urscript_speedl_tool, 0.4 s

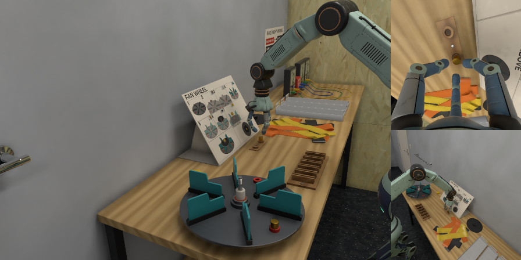R 257 464 1256, -1 100 0, -23 0 97, 31, tips 0 -24 147, 20 12 147, -20 12 147. Base. Camera 529, -2 34 94, 100 6 0

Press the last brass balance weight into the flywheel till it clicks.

speedl(in_tool([-0.001, 0.002, 0.020, 0.00, 0.00, 0.00]), a=5)
rq_move(199)
set_thumb([0.000, 0.000, 0.000])
set_index([0.000, 0.000, 0.000])
set_middle([0.000, 0.000, 0.000])
set_base([0.000, 0.000, 0.000])
